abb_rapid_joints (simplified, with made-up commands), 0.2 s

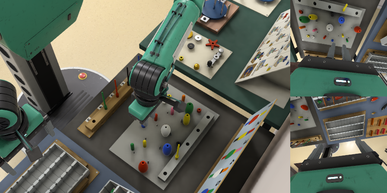R joints 113 69 -89 119 -71 106 -127, 452 -344 1063, 0 0 -100, 0 -100 0, 110. L joints 94 11 -91 88 94 -90 78, 566 -52 914, -1 1 -100, 0 -100 -1, 23. Torso joints 540. Base. Camera 858 -423 1797, -33 41 -85, 79 61 -2
T_ROB_R: MoveAbsJ [113.5,68.6,-88.6,119.1,-70.8,105.8,-126.6], v10, fine, tool0;
T_ROB_R: g_MoveTo 110.0;
T_ROB_L: MoveAbsJ [93.5,10.8,-91.0,88.5,93.9,-90.1,77.7], v10, fine, tool0;
T_ROB_L: g_MoveTo 23.1;
Set_torso [540.2];
Set_base [0.0,0.0,0.0];

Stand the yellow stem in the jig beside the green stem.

T_ROB_L: MoveAbsJ [92.6,8.1,-90.8,77.2,92.6,-90.3,69.1], v300, fine, tool0;
Set_base [-0.1,0.0,0.0];
